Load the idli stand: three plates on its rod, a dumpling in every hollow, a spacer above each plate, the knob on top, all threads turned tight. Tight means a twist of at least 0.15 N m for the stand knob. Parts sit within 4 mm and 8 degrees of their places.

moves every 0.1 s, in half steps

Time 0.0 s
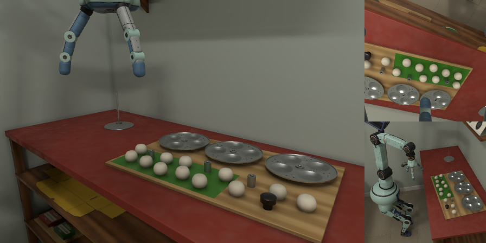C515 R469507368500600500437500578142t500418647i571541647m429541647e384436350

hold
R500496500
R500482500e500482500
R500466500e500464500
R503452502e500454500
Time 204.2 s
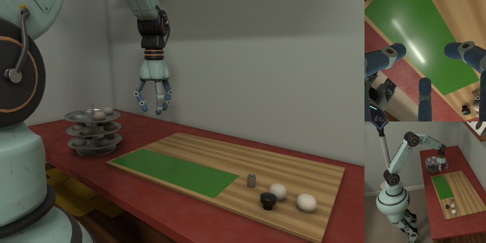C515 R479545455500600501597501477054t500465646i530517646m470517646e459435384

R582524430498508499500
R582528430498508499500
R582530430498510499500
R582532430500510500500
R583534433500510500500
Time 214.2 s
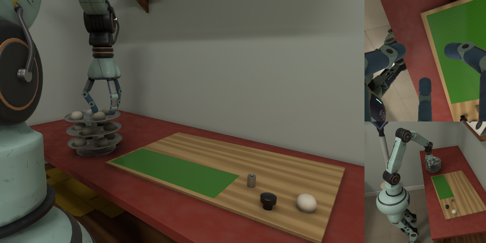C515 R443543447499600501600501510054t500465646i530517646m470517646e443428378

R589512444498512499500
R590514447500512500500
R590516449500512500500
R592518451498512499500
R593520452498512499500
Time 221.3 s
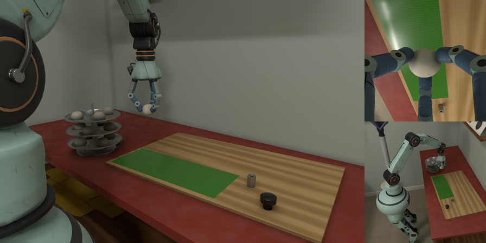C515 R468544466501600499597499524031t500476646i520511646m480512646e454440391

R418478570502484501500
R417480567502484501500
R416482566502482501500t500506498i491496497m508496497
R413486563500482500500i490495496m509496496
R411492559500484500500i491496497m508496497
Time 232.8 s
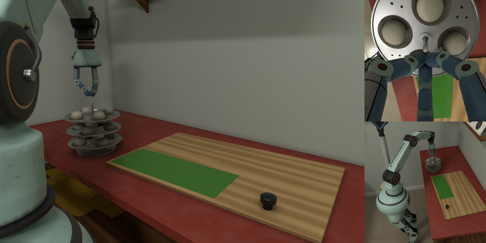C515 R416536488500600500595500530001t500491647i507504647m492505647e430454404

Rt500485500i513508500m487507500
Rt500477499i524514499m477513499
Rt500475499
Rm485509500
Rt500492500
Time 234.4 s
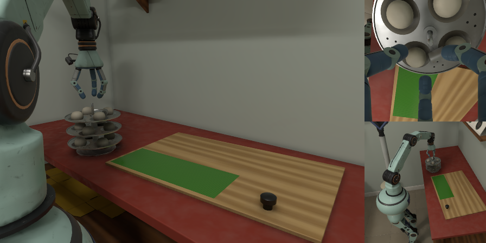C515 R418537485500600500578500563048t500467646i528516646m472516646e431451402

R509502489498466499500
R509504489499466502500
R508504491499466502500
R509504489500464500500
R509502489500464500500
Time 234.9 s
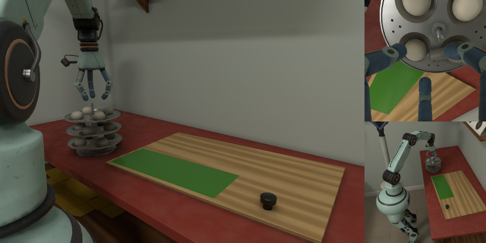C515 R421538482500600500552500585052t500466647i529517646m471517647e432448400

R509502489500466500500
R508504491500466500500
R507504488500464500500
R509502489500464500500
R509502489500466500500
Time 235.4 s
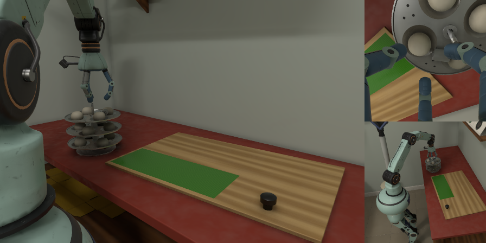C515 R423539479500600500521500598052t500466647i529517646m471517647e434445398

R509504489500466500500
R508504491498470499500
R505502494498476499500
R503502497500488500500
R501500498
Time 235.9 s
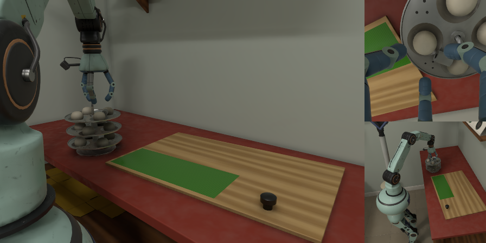C515 R424540477500600500500500600052t500466647i529517646m471517647e435444397

hold
hold
R500522500499500502500t500501500m501500500
R502544501t500504499i495497499m505497499
R502554501t500501500i500500501m501500500
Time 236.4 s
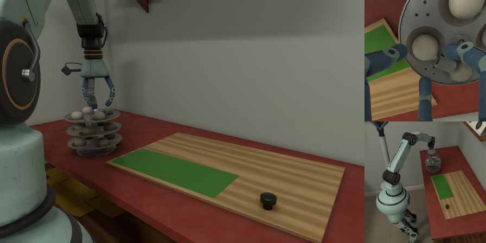C515 R425546477500600499501501600048t500468646i528516646m473516646e435446399

R500552500t500503499i496497499m505497499
R500540500t500499500i501500500m499500500
R501530498t500503500i496497499m504498499
R500516500t500506499i492496498m507496498
Rt500508498i489494497m511494497
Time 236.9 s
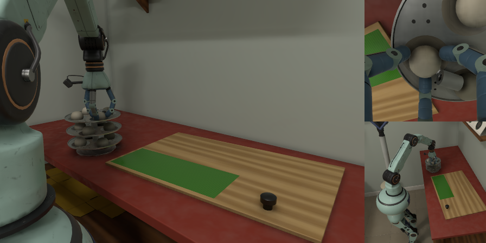C515 R425554477500600500501500600038t500472646i523513645m477513645e435450402

R498500499t500499501i502501501m498501501
Rt500499501i502501501m498501501
Rt500502500i497499500m502499500
Rt500507498i491495497m509495497
Rt500509497i489494496m511494496
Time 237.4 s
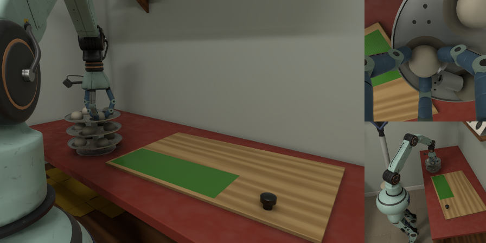C515 R425554477500600500501500600035t500474646i522512646m478512646e435449401

R500496500
R500480500
R503464500
R518462491
R538470479500502500500
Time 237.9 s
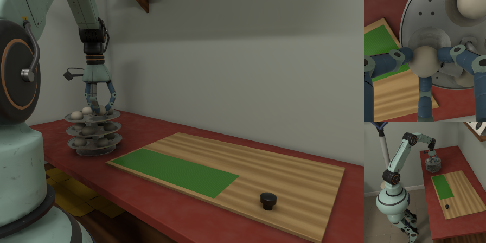C515 R427547476500600500501500600033t500475646i521512645m479512645e436446399

R560482467500506500500
R579496456499508502500
R583514454499508502500
R578532458498508499500
R569552463498508499500
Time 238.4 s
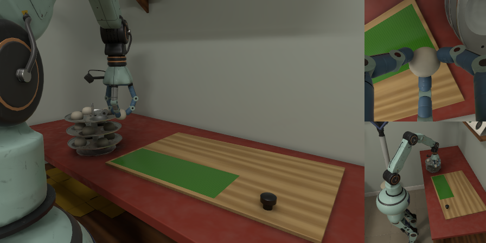C515 R448551465499600500508500600032t500475645i521512645m480511645e445440393

R559568468500506500500
R553580473500506500500
R546580478501508498500
R533574485500506497500
R518560491498504499500
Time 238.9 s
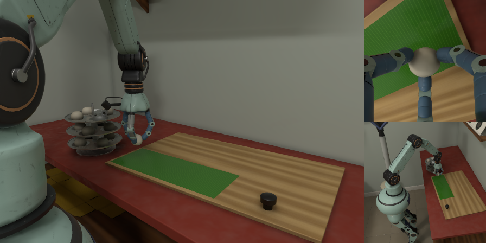C515 R460571459500600499514501599032t500475645i521512645m480511645e453447397

R507536495500502500500
hold
hold
hold
R499516502
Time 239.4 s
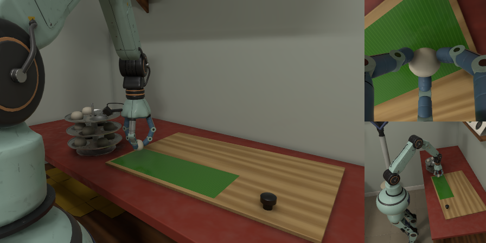C515 R461574459500600500514500599032t500475645i521512645m480511645e454449399

R499534502501500498500i491494496m508498497
R500536500
R500526500t500504499i493496497m506498498
R500514500t500501499i498499499m502499499
Rt500499500i501501500m499500500
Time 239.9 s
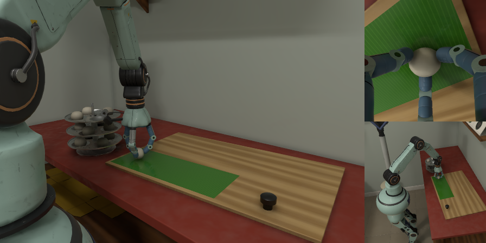C515 R460581459500600500514500599033t500475645i521512645m480512645e454453402

Rt500497500i503502500m497501500
Rt500496500i503502500m496502500
Rm497501500
Rt500499500
Rt500499501i502502501m497501501
R500494500t500498501i501501501m498501501
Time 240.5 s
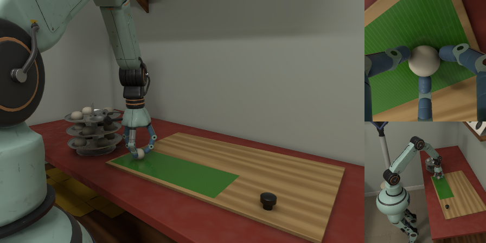C515 R460581459500600500514500599041t500471646i525514646m476513645e454453402

R499466502t500502500i496498500m503499500
R496434505t500500501i501500501m499501501
R486410514500498500500
R473402527500496500500
R460402537499494502500i501501500
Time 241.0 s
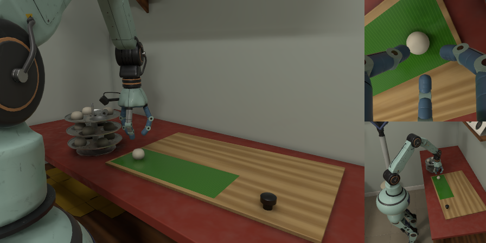C515 R457563462500600501513499599043t500470647i526514647m475515647e451444396

R452412543499494502500
R439422553500494500500
R429436559498494499500
R423456564498494499500
R419474568500494500500
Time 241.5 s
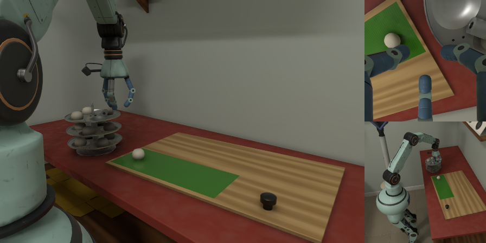C515 R440543476501600500507500600044t500470647i526515647m474515647e442444397

R426490563
R440500552502498501500
R466502529502498501500
hold
hold
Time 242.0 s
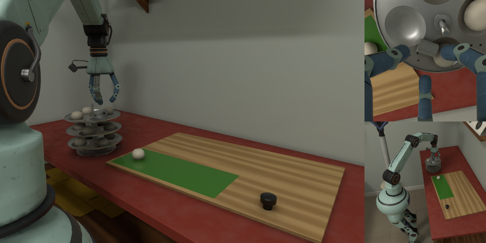C515 R427542487500600500505500600044t500470647i526515647m474515647e435453404

hold
R502522501500496500500t500499500i501500500
R502540501500494500500
R502544501
R500536500
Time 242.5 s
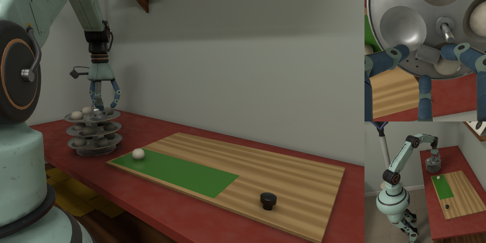C515 R427549487500600500502500600045t500469647i526515647m474515647e435456406

R500530500
R500522500
R500512500
hold
hold
Rt500506500i495498500m505497500
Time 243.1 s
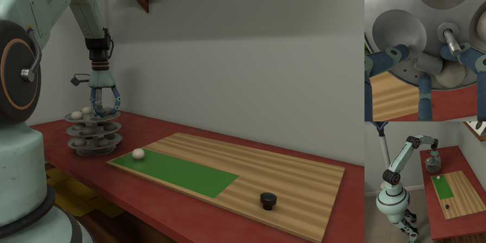C515 R427554487500600500502500600045t500469647i527515647m474515647e435458407

hold
Rt500506500i495498500
Rt500506500i495497500m505497500
Rt500506500i495497500m505497500
Rt500506500i495497500m505497500
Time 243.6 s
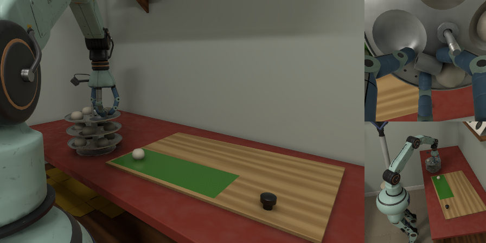C515 R427554487500600500502500600029t500478647i520512647m481511647e435458407

Rt500506500i495497500m505497500
Rt500506500i497498500m503499500
Rt500506499i499500499m501500499
Rt500505497i492496496m508496496
Rt500508495i486492492m514492492
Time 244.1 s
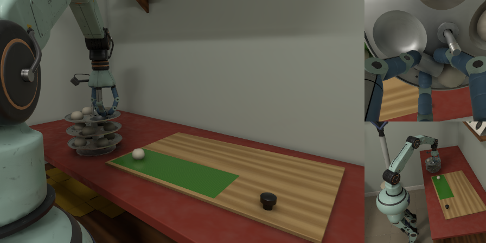C515 R427553487500600500502500600020t500486647i518510647m483509647e435458407

Rt500511494i481490490m519489490
Rm518491490
R501492496t500508496i482494492m519493491
R501480493t500504498i482496492m519496491
R501466496i481497491m520497491
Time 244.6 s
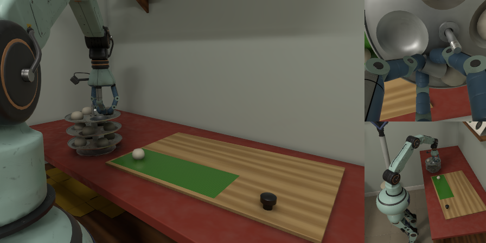C515 R427552486500600500502500600012t500492643i516506646m484505646e435456406

R500456497m520498491
R500456500t500502499m519498491
R500458500i482498492m520498491
R500474500i481498491
Rt500501499m520498490
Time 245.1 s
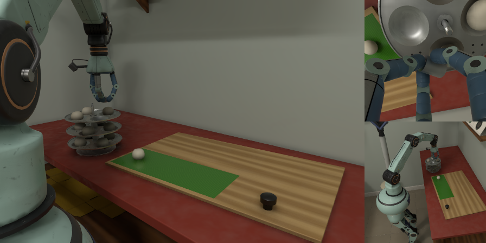C515 R427541486500600500502500600012t500491643i516507646m484506646e435452403

hold
Rm521499490
R503500497t500501500
R521504481493496497500
R541510462485492493500t500500501i480498490m521499490
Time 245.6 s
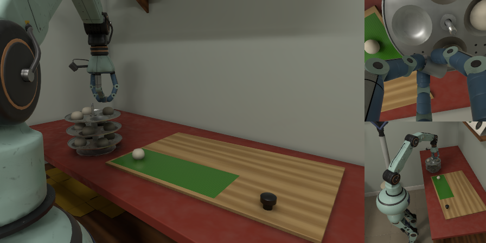C515 R429542484501600498501502600013t500491644i516507646m484506646e436452403

R554514449478490490500
R558514444473488489500t500499500
R559514443470486489500
R562516442470486489500i479498491
R562518442470488489500t500506496i484492492m517493491
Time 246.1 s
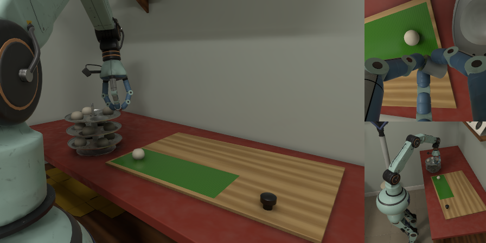C515 R445546469513596476491526596014t500490644i516508646m485506646e440452404

R561520444470488489500
R560522445469488490500i483492491
R560524445469488490500t500504498i483495491
R560526445469488490500
R560528445469488490500
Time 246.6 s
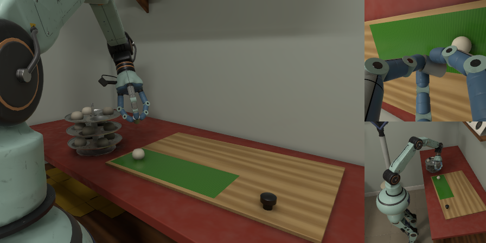C515 R463552453525584452484552584012t500491643i516505645m484505646e445457406

R560530445468490492500i483496492m518495491
R560534445468490492500
R560536448468490492500i482497492
R557538449468490495500
R557542448468492495500
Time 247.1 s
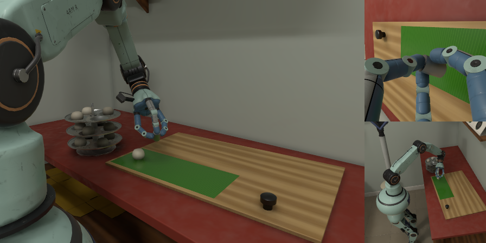C515 R480560438536565433481575563012t500492643i516506646m484505646e451467411

R556544450468492495500
R555546452468492495500
R551550453468492495500m519496491
R541552462473494496500
R530550473478496498500
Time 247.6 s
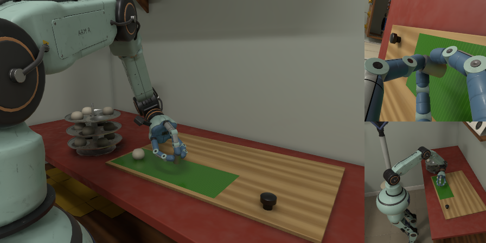C515 R494573425543542420482591538012t500492643i516506646m484505646e458484416

R517532485t500502499i484498493m516497492
R504512495496498499500t500499500i486499494m514499494
Rt500499501
Rm515498494
hold
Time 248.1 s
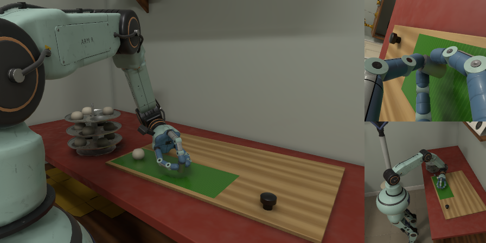C515 R496577423544537418482593532013t500490644i516507646m484505646e459490416

R500506500i487499495
R500512500
R500516500
R500516500i490498496m511497495
Ri496500499m504499499
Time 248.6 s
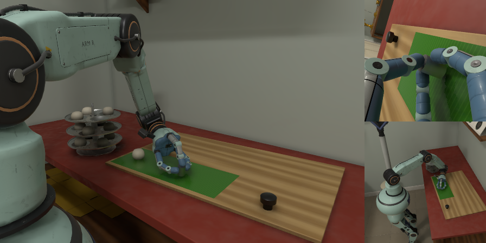C515 R496580423544537418482593532014t500490644i516507646m484505646e459493417

Rt500499500i501500500m499501500
R500500500t500497500i503502500m497502500
Rt500494500i504503499m496503499
Rt500490502i505505500m495506500
Rt500490502i503504500m498505500
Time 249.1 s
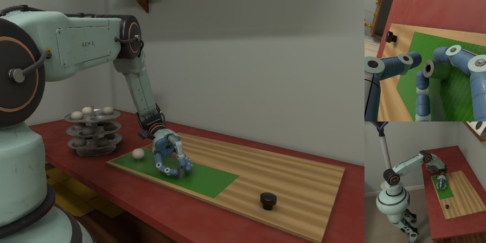C515 R496580423544537418482593532024t500485644i520510646m480508646e459493417

Rt500492502i501502501
Rt500491501i504503500m496504500
R500498500t500492501m495504501
R500496500i504503500
R500496500
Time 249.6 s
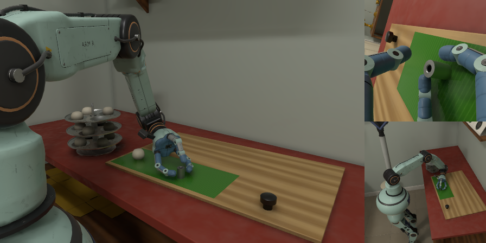C515 R496580423544537418482593532041t500471647i525514646m475514647e459492417

R500494503
R493488515t500499500
R485480529
R482478532
R485480531
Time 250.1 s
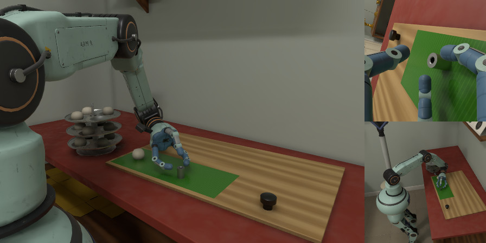C515 R494576428544537418482593532044t500470647i525515646m474515647e457493417

R491488518
hold
R500500500
hold
R497500503502500501500t500495500i505503501m496503500
R487496513509500505500
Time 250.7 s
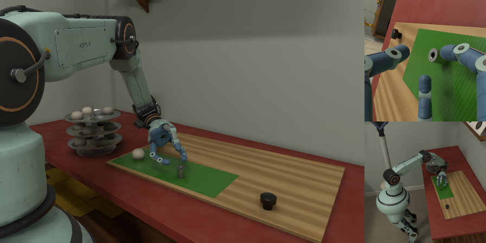C515 R492574431544537418482593532045t500469647i526515646m473515647e456493418

R477490522518500509500i504502500
R471488526527500514500
R469488526533500516500
R467488528535500518500
R467488528533500519500
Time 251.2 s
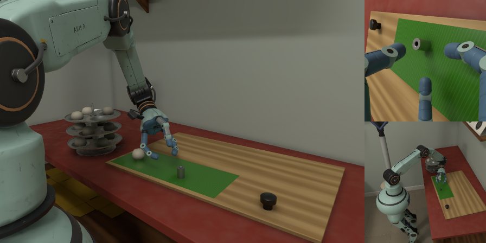C515 R484572438538562431470579554054t500465647i530517646m470518647e453478415

R469488526533500519500
R469488526535500518500
R470490524535500518500
R471490526533500519500
R470490527535500521500
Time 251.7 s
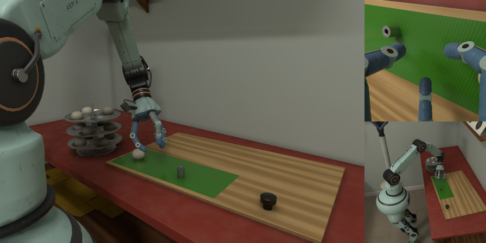C515 R475570446525585454458552574054t500465647i530517646m470518647e452461408

R470492527535500521500
R470494527535500518500
R470496527535500518500
R469496526533500519500
R470496527533500519500
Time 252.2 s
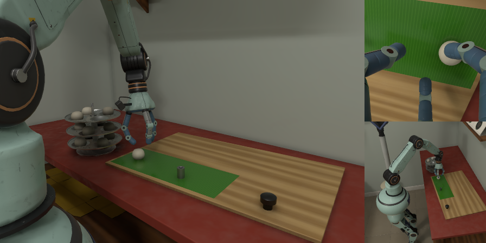C515 R466569454509598484451518585054t500465647i530517646m470518647e453449400

R473498527529500515500
R475500524521500512500
R485500516512500507500
hold
hold
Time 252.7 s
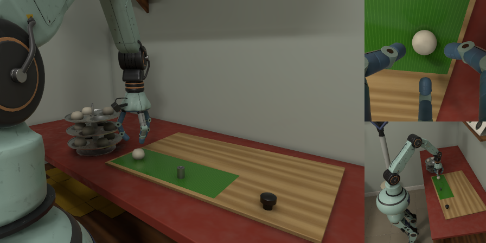C515 R461569459500600500450500587054t500465647i530517646m470518647e453446397

hold
R500520497
R499540494500498500500
R498548496
R498544499t500501500m501499500
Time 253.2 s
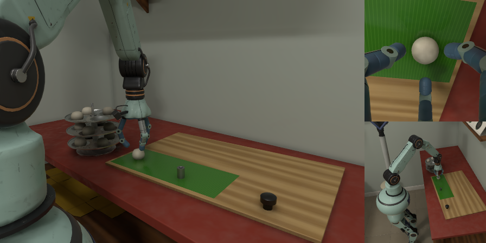C515 R461576459500600500450500586054t500465647i530517646m470518647e454449400

R500538500t500504499i495497499m506497498
R501528498t500503500i498499500m502498500
R501514498t500504499i496498499m505497499
Rt500500501i500500501m500500501
Rm499501500
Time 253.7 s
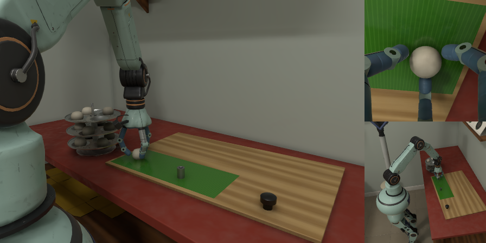C515 R461582458500600500450500586046t500469647i527515646m474515646e454453402

Rt500504500i497498500m504498500
Rt500506500i496498500
Ri495497500
Rt500505500i496498500m504498500
Rt500506500i496498500m504498500
Rt500503499i497499499m502499499
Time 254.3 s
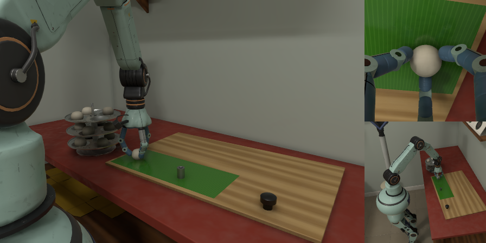C515 R461582458500600500450500586036t500475647i523514647m478513647e454453402

Rt500505497i493496497m506496497
Rt500508496i489493495m511493495
R496484502i489493495m511493495
R491456505
R480430509500498500500
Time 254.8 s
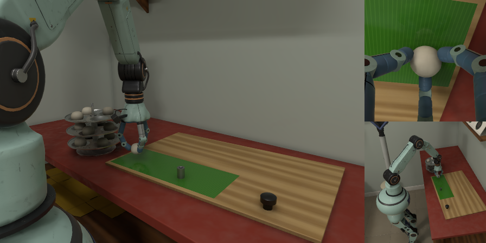C515 R459575459500600500450500586033t500475646i522513646m479512646e453450400

R466414514500496500500t500508497m509495496
R456410519498496499500
R450412524498496499500
R442418527500494500500
R435424532499494502500
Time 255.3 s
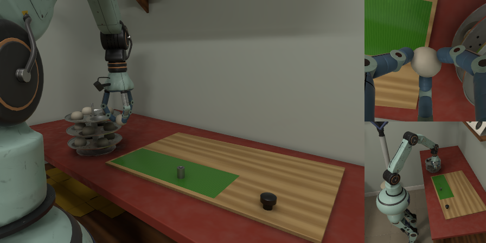C515 R445552465500600500446500584032t500476646i521512646m480512645e446440393

R429438540499496502500
R421456547500496500500
R422474545500496500500
R430486541i492494497
R452496531500498500500
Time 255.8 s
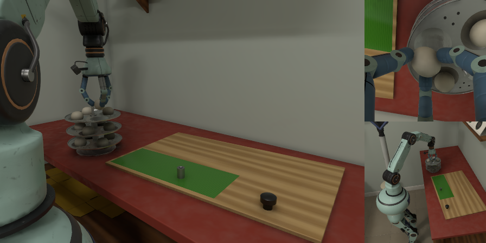C515 R426542476500600500443501582031t500476646i520512646m480512645e436444397

R479500514
hold
R501500498500500503500
hold
hold
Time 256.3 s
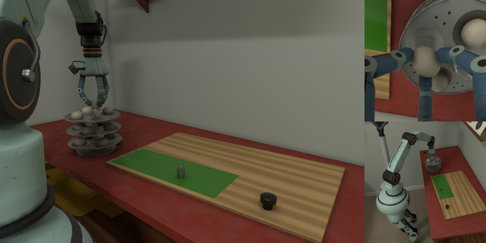C515 R424543477500600500443500582031t500476646i520512646m480512645e435445398

R502512501500492500500i493493496m507494497
R503528503501486498500
R502538504501488498500
R500542503
R502536501502498501500
